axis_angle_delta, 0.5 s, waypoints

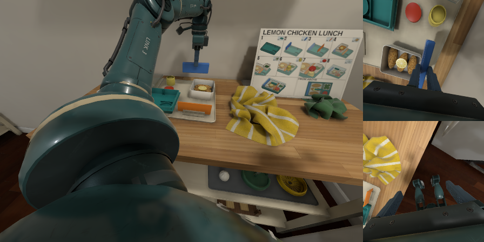R 417 -18 247, 0 0 -100, 0 -100 0, 110. L 482 583 130, -1 1 -100, 62 78 0, 17. Base. Head 58 42. Camera 74 71 321, 39 63 -67, 85 -53 0

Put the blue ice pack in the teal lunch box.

right position: -0.1 0.0 0.0; rotation: -0.14 -0.98 0.16 0.1
left position: -11.1 1.0 0.4; rotation: -0.01 -0.01 1.00 29.7; gripper: 0.8
base: 0.0 0.0 0.0
